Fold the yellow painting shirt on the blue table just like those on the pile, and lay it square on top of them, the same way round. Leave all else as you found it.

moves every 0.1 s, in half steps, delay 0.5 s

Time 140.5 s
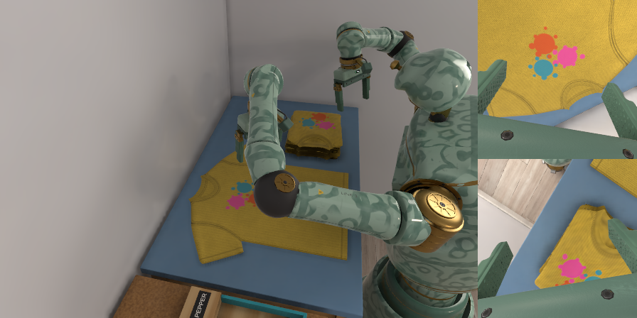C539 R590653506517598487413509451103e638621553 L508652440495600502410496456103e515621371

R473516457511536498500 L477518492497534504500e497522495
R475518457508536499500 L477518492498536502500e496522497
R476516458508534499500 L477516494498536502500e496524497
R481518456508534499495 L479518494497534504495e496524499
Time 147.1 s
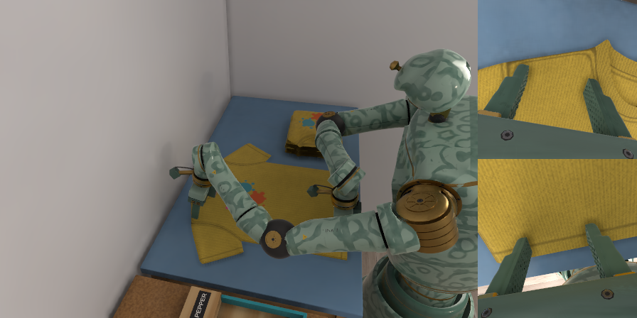C539 R567704412508600498525500597059e569659485 L463704439480598505525500597060e519670383

hold
hold
hold
R500504500500500498495 L502504500500500500494
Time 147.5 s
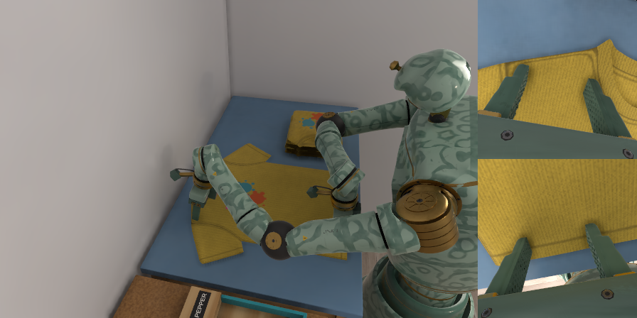C539 R567705412508600498525500597059e569660485 L463706439480598505525500597060e520670383

hold
R502504500500500500500 L500506500
hold
R502504500500500500494 L500506500500500498494
L500504500
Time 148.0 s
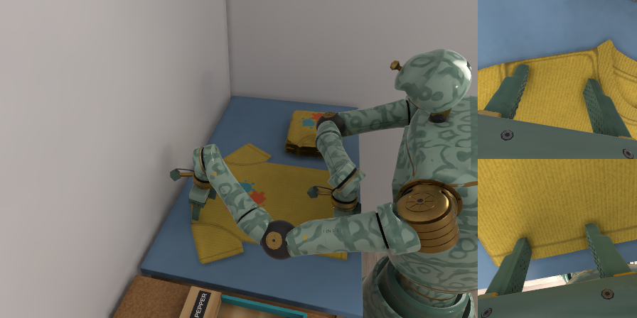C539 R567705412508600498525500597059e569660485 L463706439479598505525500597060e520670383

R500506500
hold
R500504500 L500506500
hold
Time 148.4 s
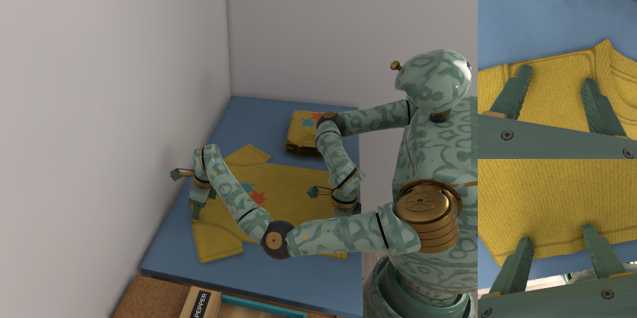C539 R567705412508600498525500597054e569660485 L463706439479598505525501597054e520671383

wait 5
R500506500
hold
hold
R500504500
hold
hold
hold
R500506500
hold
hold
R500504500
hold
hold
hold
R500506500
hold
hold
R500504500
hold
hold
R500506500
hold
hold
R500504500
hold
hold
R500506500
hold
hold
R500504500
hold
hold
R500506500
hold
hold
R500504500
hold
hold
R500506500
R500506500500500500494 L500506498500500500494
hold
hold
R502504500 L500508500
hold
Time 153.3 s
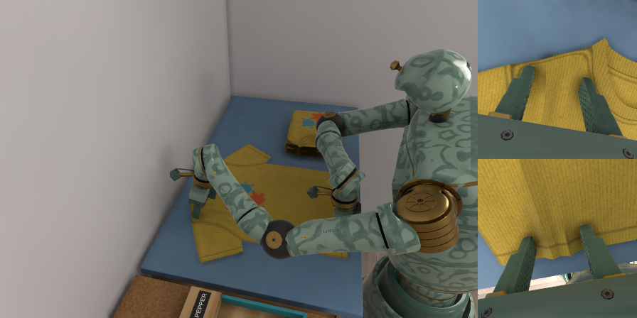C539 R567705412508600498525500597048e569660485 L463706439480598505525500597048e520670383

L500506500
R500506500500500498500
hold
hold
R500504500
